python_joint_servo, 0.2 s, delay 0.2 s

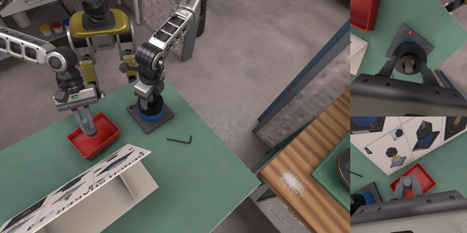R joints 100 23 -103 86 -112 64 -115, 602 -71 124, 57 5 -82, 9 -100 0, 17. L joints 99 27 -99 75 99 -87 -89, 533 146 105, 0 0 -100, -70 71 0, 63. Torso joints 415. Camera 947 69 741, -45 20 -87, 26 96 9
right.servo_j([1.740, 0.410, -1.791, 1.503, -1.955, 1.122, -2.003])
right.gripper.move(0.017)
left.servo_j([1.720, 0.479, -1.732, 1.305, 1.726, -1.515, -1.549])
left.gripper.move(0.063)
torso.move(0.415)

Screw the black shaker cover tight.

right.gripper.move(0.000)
left.servo_j([1.744, 0.478, -1.772, 1.311, 1.750, -1.491, -0.585])
